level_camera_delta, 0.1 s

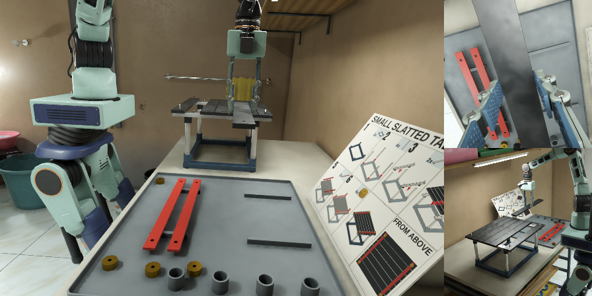R 60 91 744, 1 100 -1, 100 -1 -5, 46. Base. Camera 362, 1 28 96, 100 -5 0

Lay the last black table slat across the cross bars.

R477499560501500501489 B500500500
